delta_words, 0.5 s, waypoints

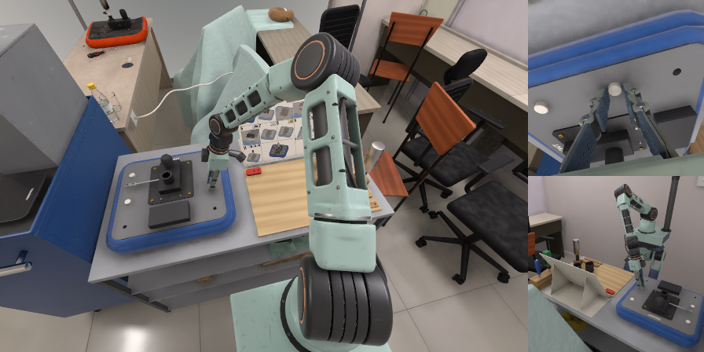R -203 681 510, -30 95 -7, 23 0 -97, 25. Base. Camera 773, 0 78 62, 100 0 0

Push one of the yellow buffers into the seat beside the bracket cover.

R right 2 up 27 away 1 cw 1 open 7 B500500500
